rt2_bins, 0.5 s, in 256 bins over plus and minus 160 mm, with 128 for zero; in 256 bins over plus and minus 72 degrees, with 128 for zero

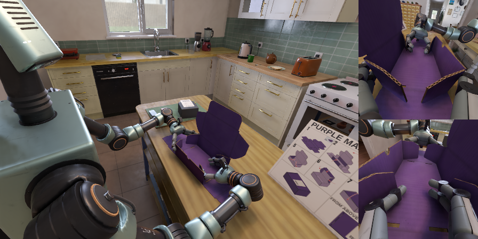R 564 -58 873, 2 93 -37, 99 4 16, 45, tips 0 -33 146, 12 29 146, -12 29 147. L 569 92 896, -4 -97 -26, -100 2 6, 126, tips 0 86 139, 12 -92 135, -12 -88 138. Base. Camera 114 -441 1473, 50 69 -52, 82 -58 3

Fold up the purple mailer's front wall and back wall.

0 126 94 139 128 144 120 164 128 131 127 128 128 128 128 128 128 128 128 128 128 128 128 0 128 128 128 128 128 128 128 128 128 128 128 128
